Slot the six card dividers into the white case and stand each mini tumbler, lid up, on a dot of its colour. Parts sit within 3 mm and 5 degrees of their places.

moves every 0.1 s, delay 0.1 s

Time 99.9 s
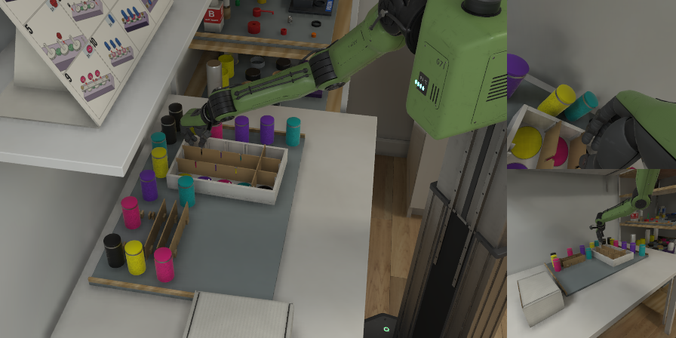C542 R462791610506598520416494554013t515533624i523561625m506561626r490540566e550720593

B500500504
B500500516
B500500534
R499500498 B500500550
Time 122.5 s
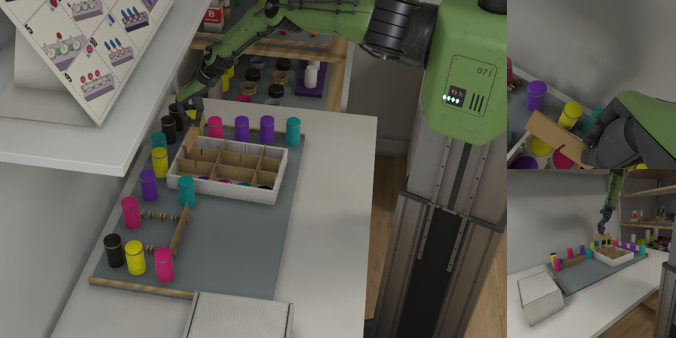C542 R460781614511599491403512521000t515539625i521553625m504554625r490540566e523679588

R503522493511501505500
R504519492510501504500
R504515493509501503500
R504511494507501502500
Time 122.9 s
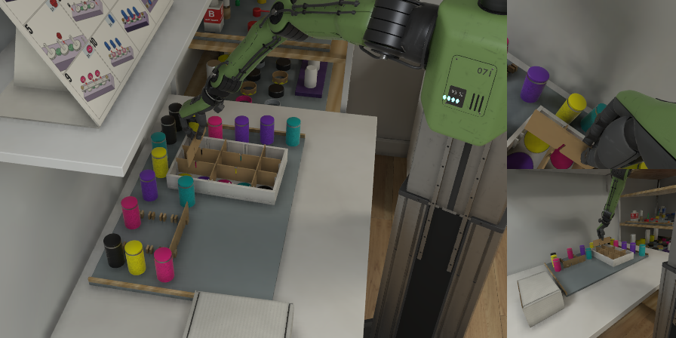C542 R461788612505600504403504523000t515539625i521553625m504554625r490540566e525682588

R503506496504500501500
hold
hold
hold
R500503501
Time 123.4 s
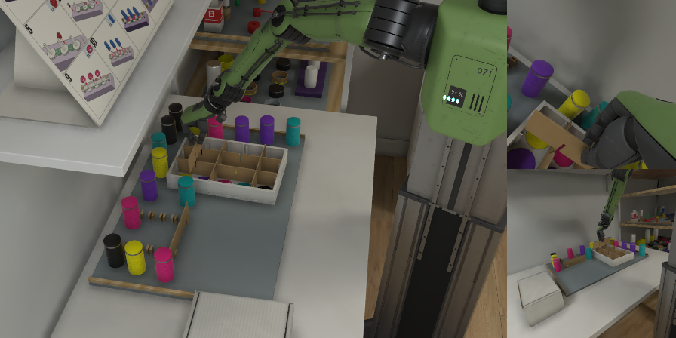C542 R462791611504600509403502523000t515539625i521553625m504554625r490540566e526684588

R500507501501500501500
R501510501501501502500
R501510500
R500507498
